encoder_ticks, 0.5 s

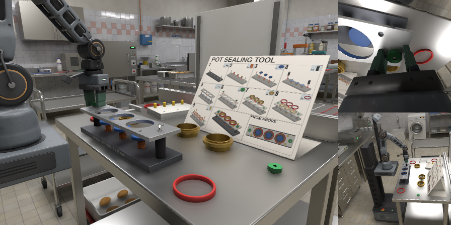R joints -12 -3 141 0 43 167, 325 56 106, -1 0 -100, -41 91 0, 39. Torso joints 519. Base. Camera 24 -754 273, 60 76 -24, 78 -62 -1
1913,2010,3651,2049,2537,3953,39,519,0,0,2048

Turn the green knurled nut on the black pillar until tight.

1913,2010,3651,2050,2535,3371,39,519,0,0,2048
